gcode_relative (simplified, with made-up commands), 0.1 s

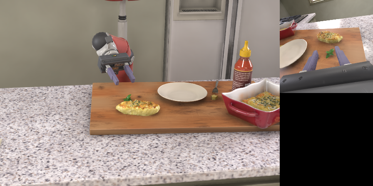R 507 -547 999, 83 -43 -37, -46 -89 1, 51. Camera 1378 -1651 1539, -54 75 -39, 80 59 2

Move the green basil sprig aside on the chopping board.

G91 G1 X2.3 Y-1.3 Z-2.5 A0.1 B0.3 C0.0 S44.0
